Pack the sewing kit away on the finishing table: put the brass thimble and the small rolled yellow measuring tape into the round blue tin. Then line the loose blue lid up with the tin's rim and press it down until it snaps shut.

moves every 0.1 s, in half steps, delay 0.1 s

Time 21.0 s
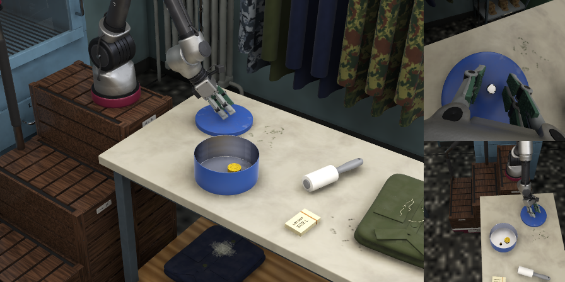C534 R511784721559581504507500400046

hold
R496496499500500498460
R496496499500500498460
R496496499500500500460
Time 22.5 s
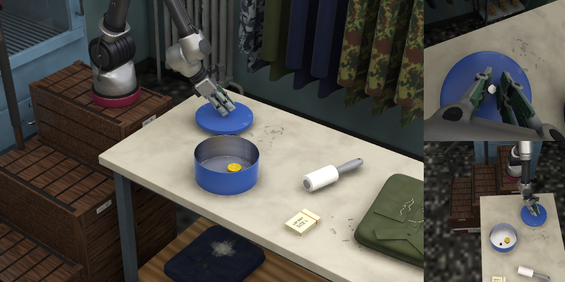C534 R512783721560580504507500400020

R499394469500514500500
R499408442500516500500
R501434414498518500500
R499460395498520500500
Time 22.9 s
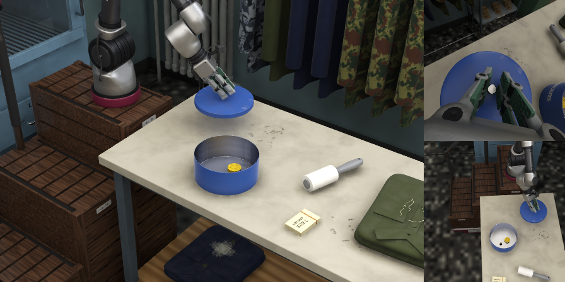C534 R511763715560580500499501400020

R499476387498520500500
R497484385498520500500
R497486385498520500500
R497486385500520500500
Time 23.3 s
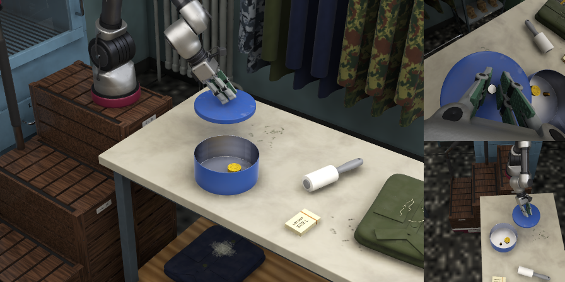C534 R512757694559580492487500401020

R496484382500520500500
R498484383498520500500
R497486385498518500500
R497488385498518500500
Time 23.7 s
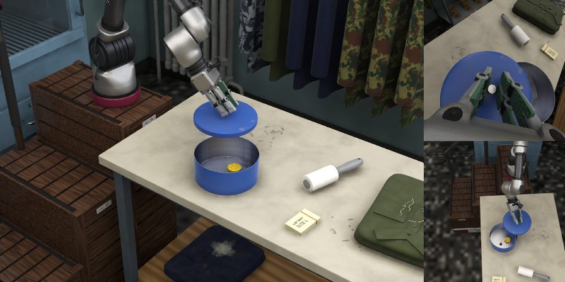C534 R512755671558580485474501403020

R497496385498516500500
R498506391498514500500
R496522419498510500500
R497532450
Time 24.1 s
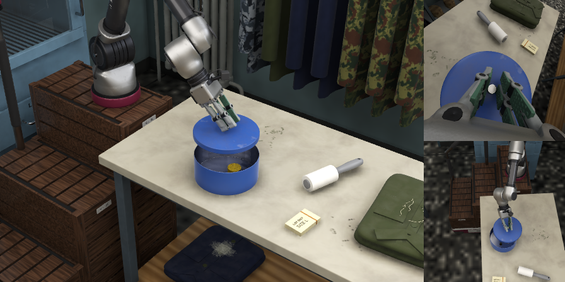C534 R512755649555581479464501407020

R497524479
hold
R496498499
hold
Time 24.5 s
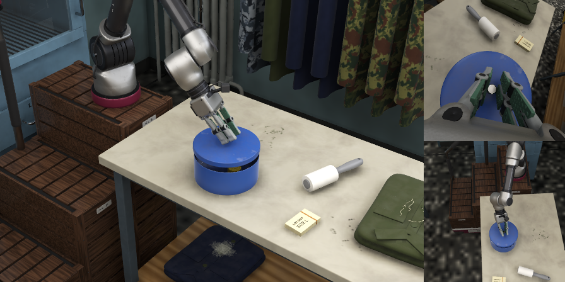C534 R512760642555580477462500408020

hold
R498506500
R498516500
R498522500
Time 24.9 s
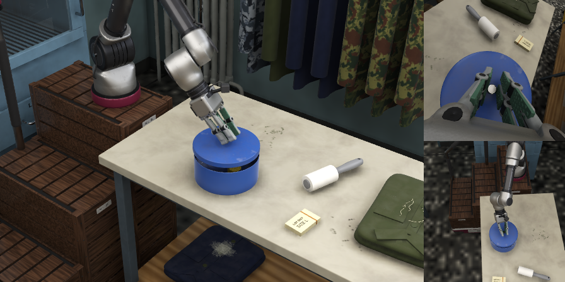C534 R512760642555580477462500408020

R498520500
R498516500
R498516500
R496516499
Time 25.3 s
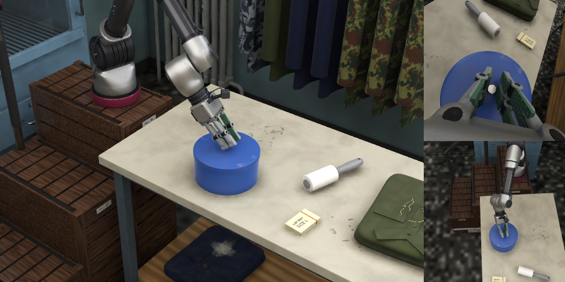C534 R513765642555580477462500408020

R496516499
R496516499
R498514500
R498514500
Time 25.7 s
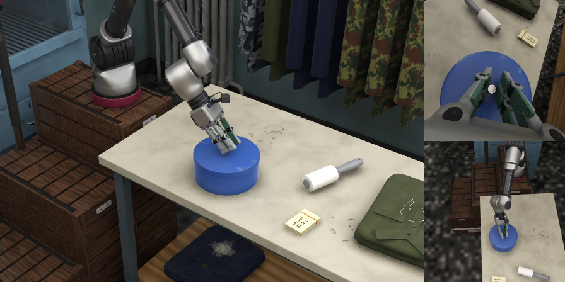C534 R513768642555580477462500408020

hold
hold
R498508500
R498502500500500500517
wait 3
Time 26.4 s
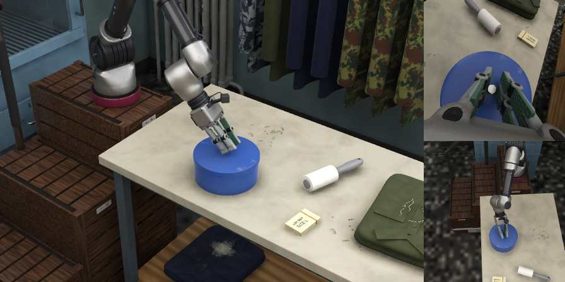C534 R513768642555580477462500408021

R498498500
hold
R496490501500500500540
R493464503500500500540
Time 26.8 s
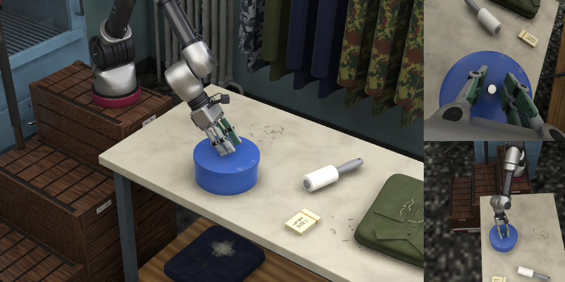C534 R513769642555580477462500408040

R489432504500500500540
R475404509500500500539
R464394514
R460404515
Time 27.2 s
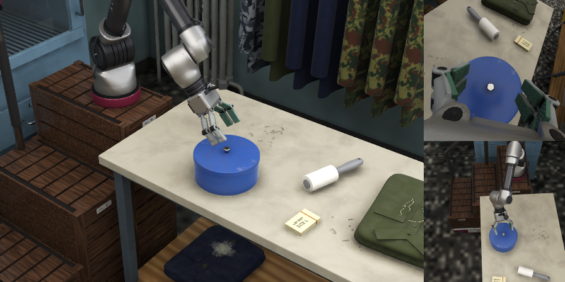C534 R510755643555580477462500408109

R468426513
R482458506
R491482502
hold
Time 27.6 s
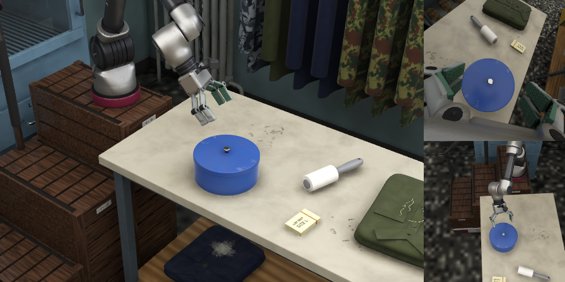C534 R505743645555580477462500408112

hold
hold
hold
hold
